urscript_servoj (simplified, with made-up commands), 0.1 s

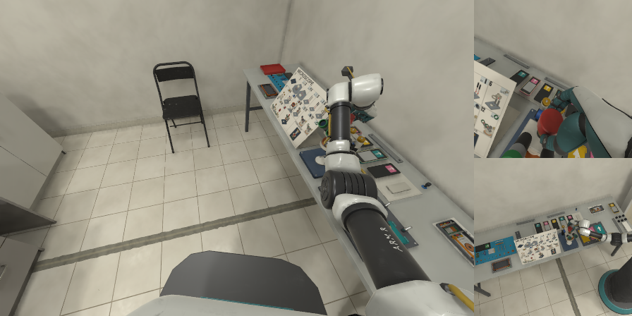R joints 57 8 57 -21 -80 65, 688 -381 288, 28 11 -95, 39 -92 1, 40, tips 15 18 125, 24 73 126, 7 73 126, -10 43 56, -22 42 51. Torso joints 385. Base. Camera 78 4 723, 64 7 -77, 10 -99 0
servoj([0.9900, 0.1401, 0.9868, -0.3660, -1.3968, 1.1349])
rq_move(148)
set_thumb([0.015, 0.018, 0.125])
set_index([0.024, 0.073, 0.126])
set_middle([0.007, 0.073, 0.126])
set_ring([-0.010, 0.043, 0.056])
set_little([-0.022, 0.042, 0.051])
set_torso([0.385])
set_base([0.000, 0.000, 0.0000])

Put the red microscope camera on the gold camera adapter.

servoj([1.0148, 0.1390, 0.9998, -0.3663, -1.4304, 1.1194])
rq_move(134)
set_thumb([0.015, 0.015, 0.125])
set_index([0.024, 0.076, 0.126])
set_middle([0.007, 0.077, 0.125])
set_ring([-0.010, 0.042, 0.056])
set_little([-0.021, 0.042, 0.051])
